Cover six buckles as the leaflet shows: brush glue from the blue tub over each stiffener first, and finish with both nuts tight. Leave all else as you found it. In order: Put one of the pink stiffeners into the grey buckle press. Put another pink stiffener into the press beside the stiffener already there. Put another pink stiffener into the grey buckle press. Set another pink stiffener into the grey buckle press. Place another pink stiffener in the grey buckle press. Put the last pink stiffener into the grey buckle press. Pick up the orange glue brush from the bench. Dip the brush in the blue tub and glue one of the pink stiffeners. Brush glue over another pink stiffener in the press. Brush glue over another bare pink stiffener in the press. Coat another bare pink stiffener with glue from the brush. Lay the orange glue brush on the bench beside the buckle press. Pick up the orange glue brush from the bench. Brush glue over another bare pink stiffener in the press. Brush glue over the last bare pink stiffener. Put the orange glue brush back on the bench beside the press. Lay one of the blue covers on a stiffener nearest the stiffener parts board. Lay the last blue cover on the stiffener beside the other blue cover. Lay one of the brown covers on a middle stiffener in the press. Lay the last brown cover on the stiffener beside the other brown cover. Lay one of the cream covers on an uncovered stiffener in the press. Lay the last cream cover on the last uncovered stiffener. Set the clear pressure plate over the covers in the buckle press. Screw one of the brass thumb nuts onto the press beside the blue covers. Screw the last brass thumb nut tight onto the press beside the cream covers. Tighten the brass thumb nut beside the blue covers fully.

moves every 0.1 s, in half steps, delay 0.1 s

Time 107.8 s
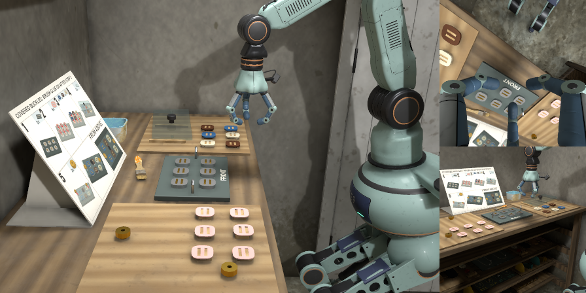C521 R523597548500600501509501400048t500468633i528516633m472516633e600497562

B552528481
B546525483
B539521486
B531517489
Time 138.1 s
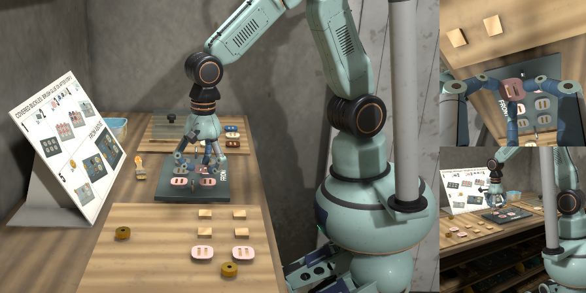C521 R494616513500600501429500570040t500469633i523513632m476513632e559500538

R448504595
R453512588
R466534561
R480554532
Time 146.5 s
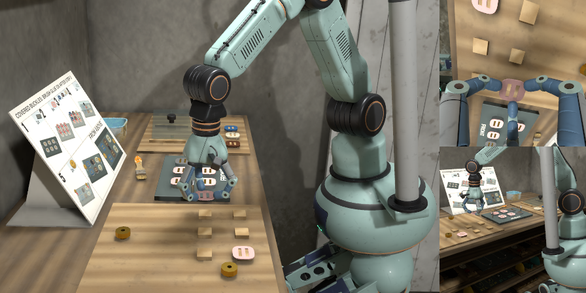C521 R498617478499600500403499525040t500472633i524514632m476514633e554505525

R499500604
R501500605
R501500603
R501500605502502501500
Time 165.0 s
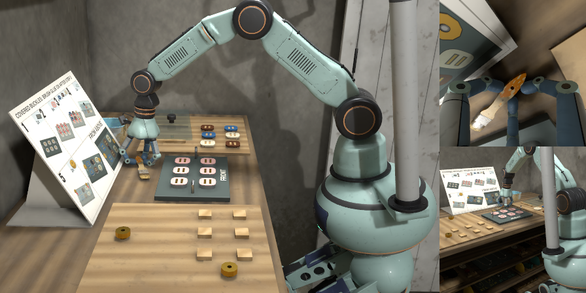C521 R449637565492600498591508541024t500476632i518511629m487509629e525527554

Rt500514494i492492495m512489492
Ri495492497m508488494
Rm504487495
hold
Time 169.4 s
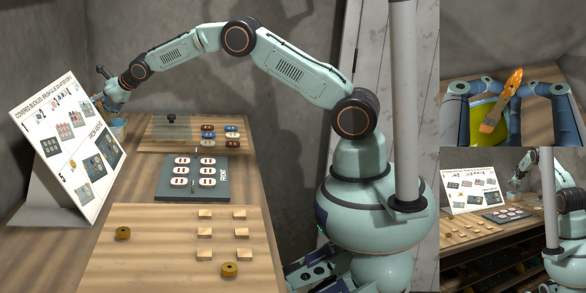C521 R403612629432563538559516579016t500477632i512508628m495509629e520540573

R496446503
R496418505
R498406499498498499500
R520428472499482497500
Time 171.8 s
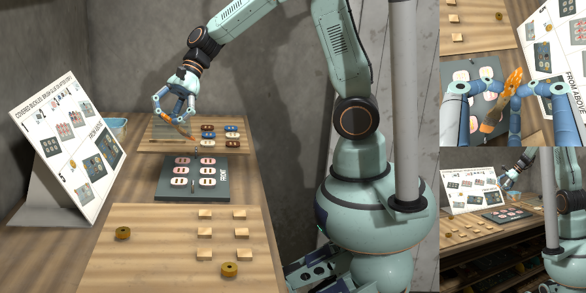C521 R473596536466578447420506560016t500477632i512508628m495509629e563499549

R568508409507454499500
R568508409507454499500
R568508410504454500500
R563508415504452500500
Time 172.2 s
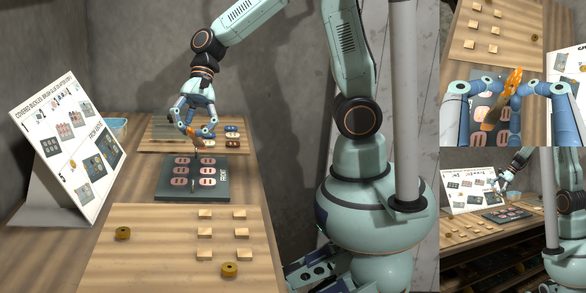C521 R488597516485581443404503529017t500477632i513508629m495509629e568497546

R557512423506452501500
R542532445504470500500
R525550466
R512548484
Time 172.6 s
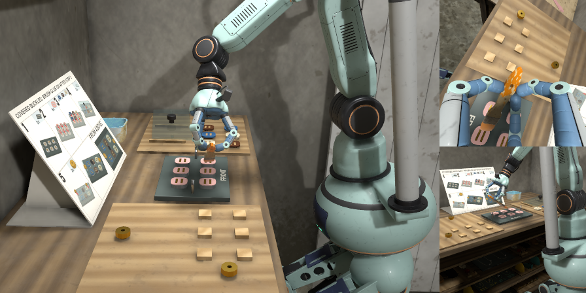C521 R499602501500583444400502503017t500477632i513508629m495509629e569497544

R504536497
R500520500
hold
hold
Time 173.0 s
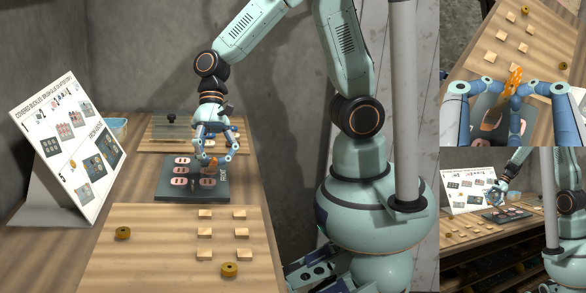C521 R500609500500582443400503503017t500477632i513508629m495509629e564498543

Ri500490496
R499500502499502502500
R501504503500510509500
R502508505501516516500
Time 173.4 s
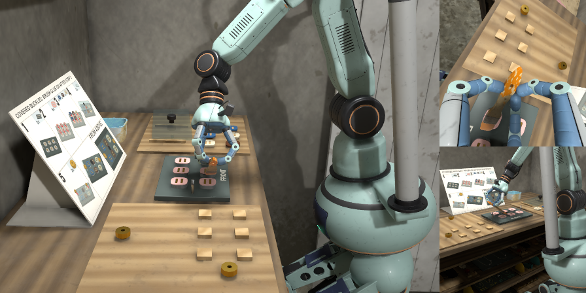C521 R500609500498582443400501504017t500477632i513508629m495509629e564498543

R504516502503512512500
R495522497502506505500
R464516496
R448506497
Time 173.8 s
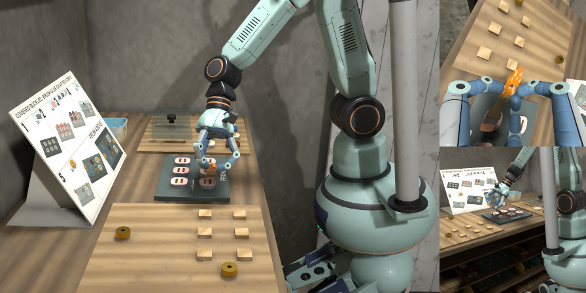C521 R499613500488582445401494512017t500477632i513508629m494509629e567497543

R499502497
R550500497
R512500497m499485494
R453502495
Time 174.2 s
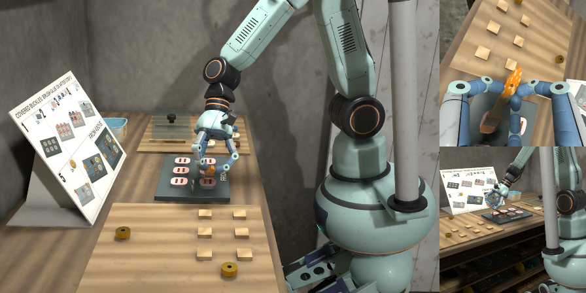C521 R500613500488582445401494512017t500477632i513508629m495509629e566498543

R486506493
R546504491
R515500492
R455502492
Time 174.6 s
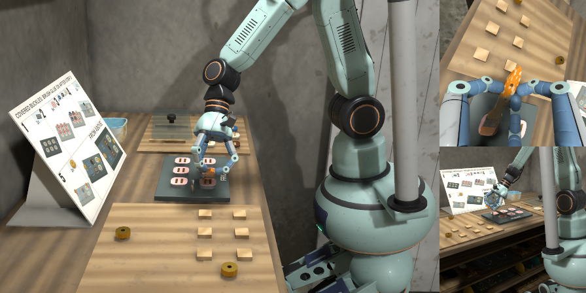C521 R500614498488582445401494512017t500477632i513508630m495509629e565498543

R485506490
R546502491
R517496493
R455500492
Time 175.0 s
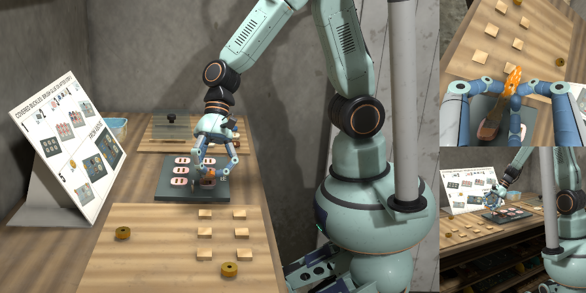C521 R500614496488582445401494512017t500477632i513508630m494509629e565498542

R484504492
R546502493i498490495
R517496493
R454498494
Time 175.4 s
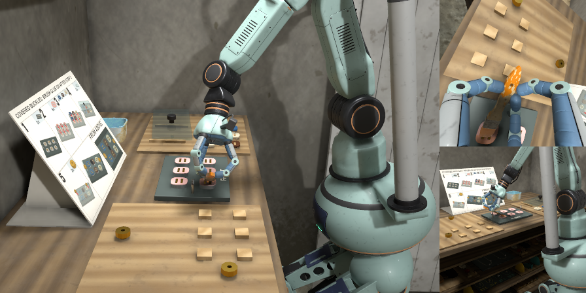C521 R500614495488582445401494512017t500477632i513508630m494509629e564498542

R483504494
R546502493
R519496493
R456498494
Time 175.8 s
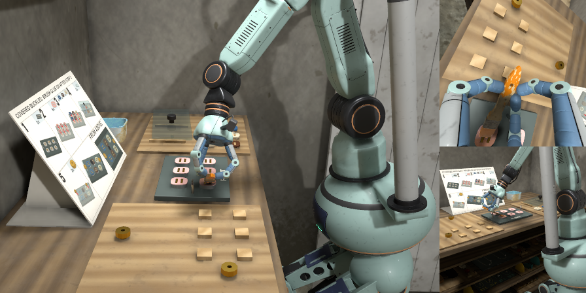C521 R500614493488582445401494512017t500477632i513508630m494509629e564498541

R484504492
R546502491
R517496493
R457498493
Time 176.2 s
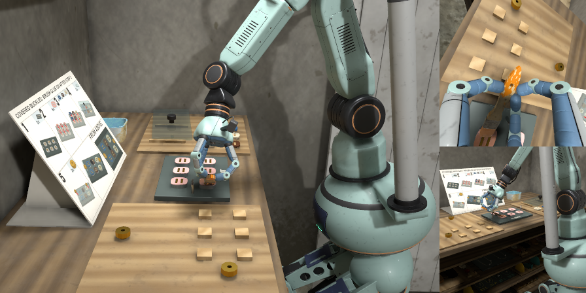C521 R500614492488582445401493512017t500477632i513508630m494509629e564498541

R484502492
R544500492
R516496494
R456498494
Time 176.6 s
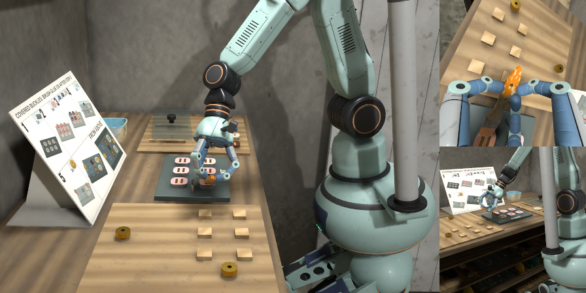C521 R500614490488582445401493512017t500477632i513508630m494509629e564498541

R485502495
R545498495
R517494497i498490494m498485495
R454496498
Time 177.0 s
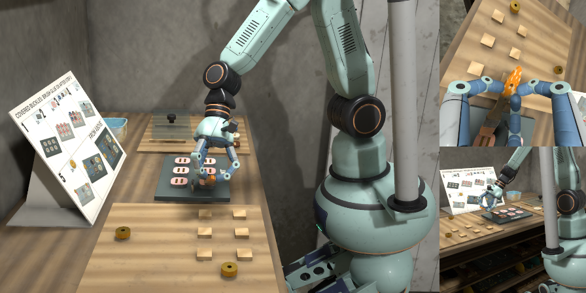C521 R500613489488582445401493511017t500477632i513508629m494509629e564498541

R470502499
R525498499
R535478497
R509466495
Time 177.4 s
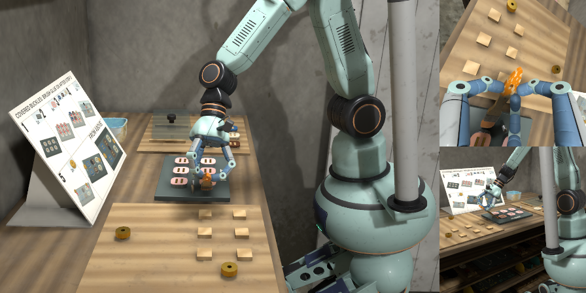C521 R498613488488582445401494512017t500477632i513508629m494509629e563499540

R495476497
hold
hold
hold
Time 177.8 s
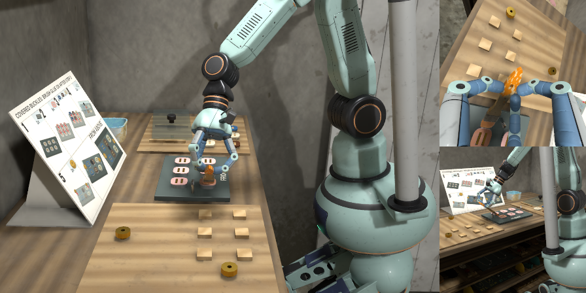C521 R498609488488582445401494512017t500477632i513508629m494509629e567497541

R469498514504500502500
R441496531507502503500
R431498538
R430498539
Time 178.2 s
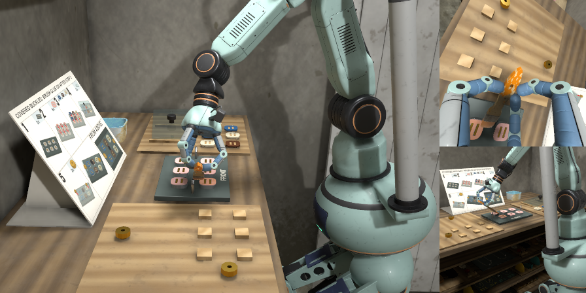C521 R490608492487584447401492512017t500477632i513508629m494509629e564498541

R431504542
R437512538
R462520519
R492522503
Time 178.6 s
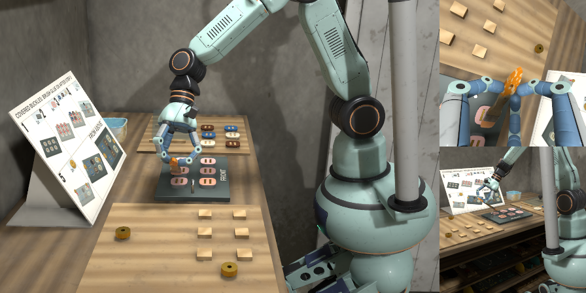C521 R475610501487584447401492512017t500477632i513508629m494509629e554503542

R531514495
R550506497
R504502497
R453502497
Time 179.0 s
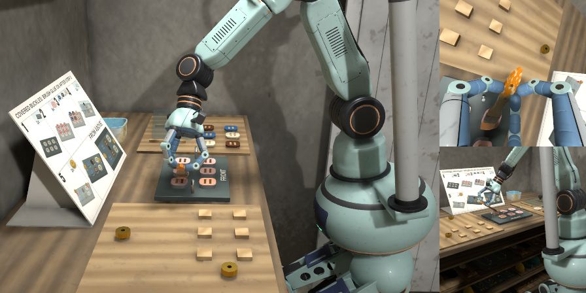C521 R481612500486584447401491512017t500477632i514508629m494509629e555502542

R489504495
R547502494
R514498494
R452502493
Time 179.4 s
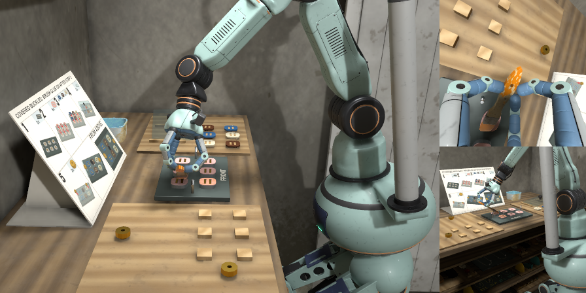C521 R481613499486584447401491512018t500477632i514508629m493509630e554503541

R484508492
R546504491
R517498493
R455500492
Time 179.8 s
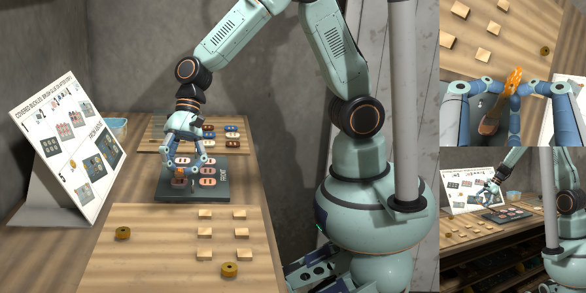C521 R481613497486584447401492512018t500477632i514508629m493509629e554503541

R485506490
R546502491
R517496493
R454498494
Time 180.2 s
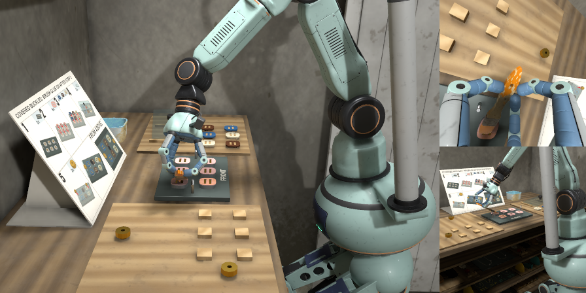C521 R481614495486584447401492512018t500477632i514508629m493509630e553503540

R484504492t500515491m501485493
R546502493
R516496494
R454498494
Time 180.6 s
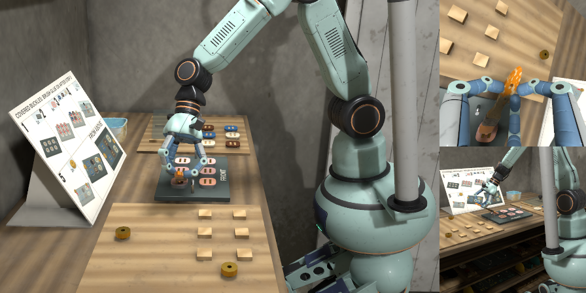C521 R481614494486584447401491512018t500477632i514508629m493508629e553503540

R483504494
R544502492
R517496493
R454498494
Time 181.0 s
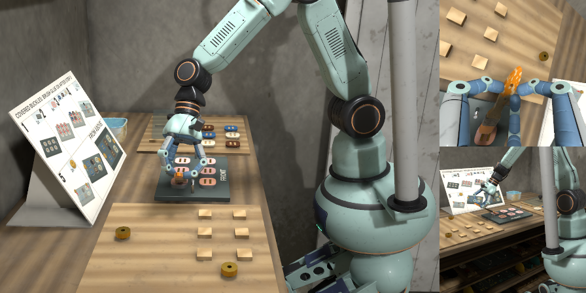C521 R481614492486584447401492512018t500476632i514508629m493508629e553503539

R484504492
R544502492
R515496492
R454498494
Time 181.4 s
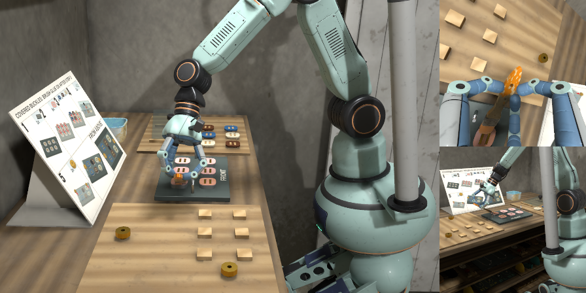C521 R481614491486584447401491512018t500476632i514508629m493508629e553503539

R485502495
R545500495
R516494494
R456496494
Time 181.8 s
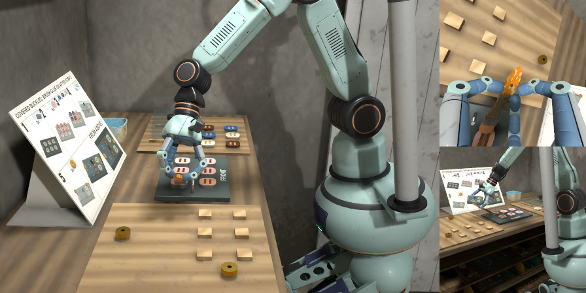C521 R481613489486584447401491512018t500476632i514508629m493508629e553504539

R486502498
R547500498
R530494499
R474494499
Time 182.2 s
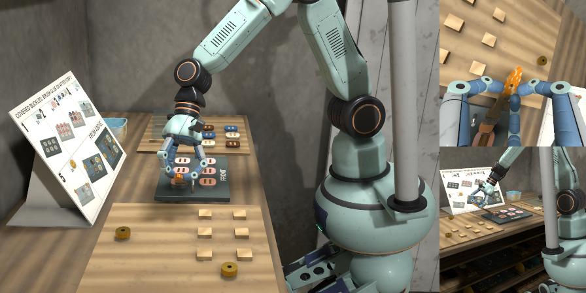C521 R482613489486584447401491512018t500476632i514508629m493508629e553503538

R466484497
R493470497
R508472497
hold
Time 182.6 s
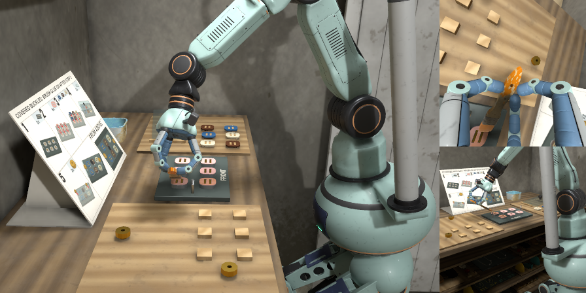C521 R477608488486584447401492512018t500476632i514508629m493508629e553503538

R498500499
hold
R502498505499502502500
R498492528492504507500
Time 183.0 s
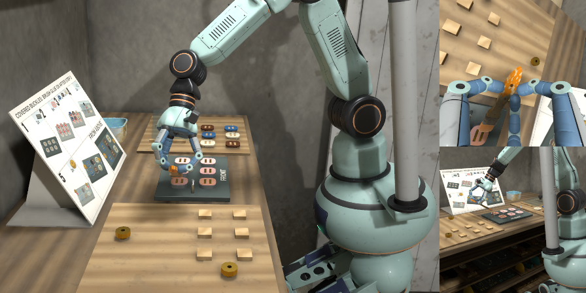C521 R477608488486584447401492513018t500476632i514508629m493508629e554503538

R494488555487504514500
R489502564
R489518555496502503500
R491526527
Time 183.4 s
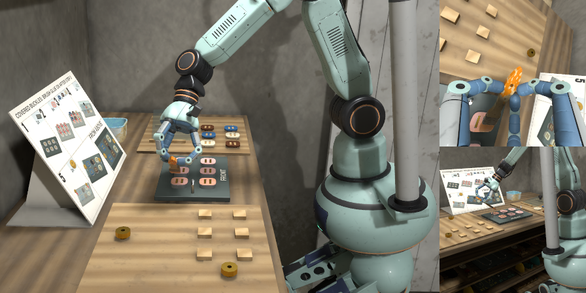C521 R476608499480579442402486516018t500476632i514508629m493508629e556502542

R504526506
R533516496502500501500
R550506497
R504500497
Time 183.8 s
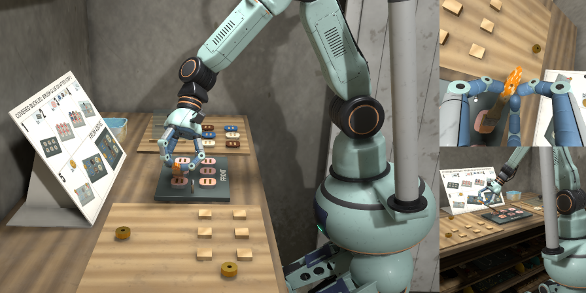C521 R480612500479579442402486516018t500476632i514508629m493508629e555502543

R451502496
R487504494
R546502496
R514500494
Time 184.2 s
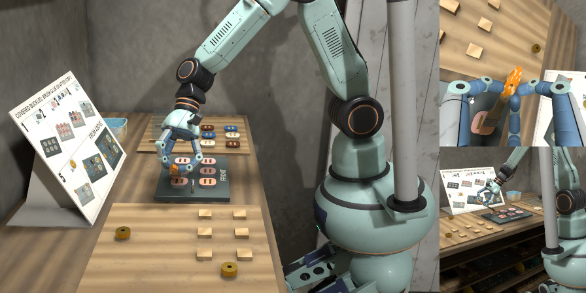C521 R479613500480579443402486516018t500476632i514508629m493509629e554503542

R453502491
R485506490
R546504491
R518500491
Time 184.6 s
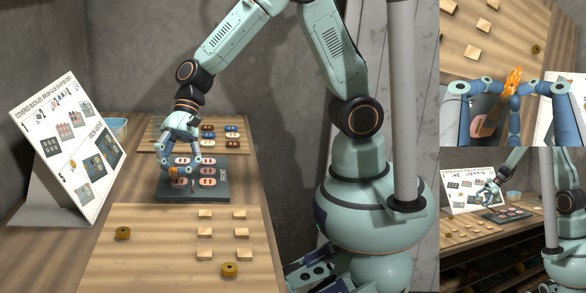C521 R478613498480579443402486516018t500476632i514508629m493509629e553503542

R453502491
R484504492
R546502493
R517496493
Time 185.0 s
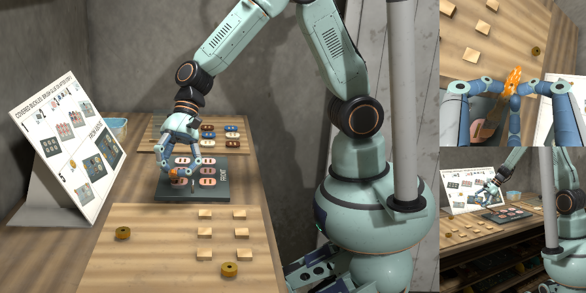C521 R478614496480579443402486516018t500476632i514508629m493508629e553503541

R455498492
R484504492
R546502493
R517496493
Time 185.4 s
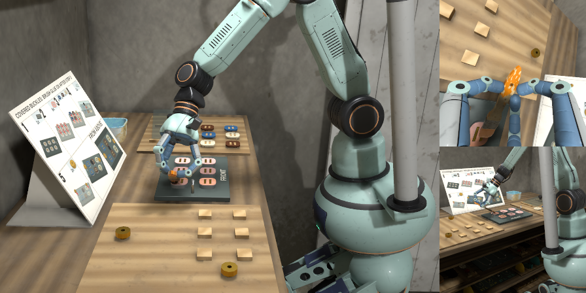C521 R478614494480579443402486516018t500476632i514507629m493509629e553503541

R454498494
R483504494
R546502493
R515498492i496490494m500485494
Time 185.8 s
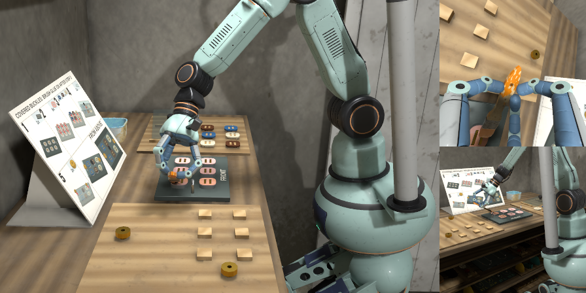C521 R478614493480579443402486516018t500476632i514507629m493509629e553504540

R453498491
R484504492
R546502493
R517496493
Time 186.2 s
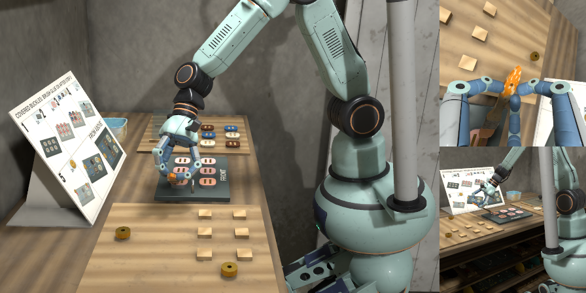C521 R478614491480579443402486516018t500476632i514507629m493508629e552504540

R455498492
R485502495
R545500495
R516494494
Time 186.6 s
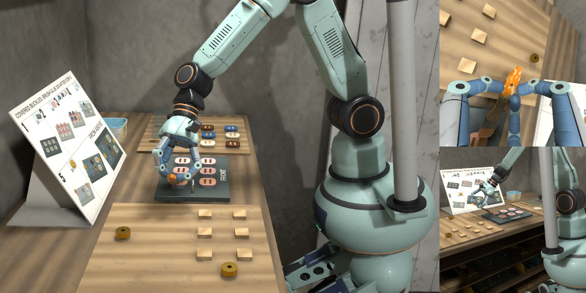C521 R478614490480579443402486516018t500476632i514508630m493508629e552504539

R456496494
R484502497
R547500498
R530494499
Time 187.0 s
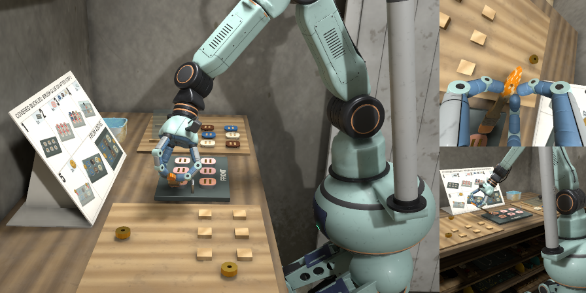C521 R478613489480579443402486516018t500476632i514508629m493508630e552504539

R475492497
R466484497
R495470497
R510474498
